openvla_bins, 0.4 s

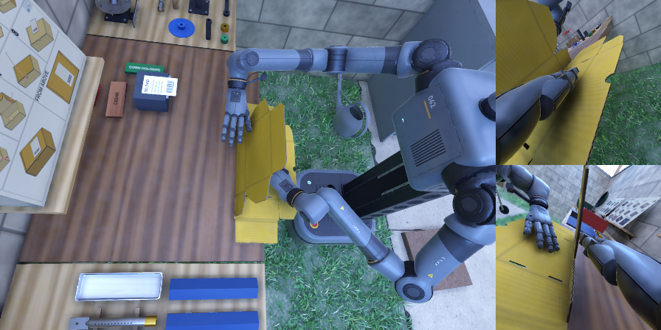R -33 -135 966, -4 68 74, -12 73 -68, 25, tips 58 103 74, 33 137 102, 6 153 102, -22 144 97. L 94 59 992, -30 10 95, 55 83 9, 28, tips 58 -103 74, 33 -143 96, 6 -153 102, -22 -143 99. Base. Camera 1636, 16 -38 -91

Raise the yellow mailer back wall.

87 118 130 120 118 168 75 128 128 128 128 130 126 128 128 127 128 128 128 128 128 128 128 128 128 69 128 128 128 128 128 128 128 128 128 127 128 127 128 128 128
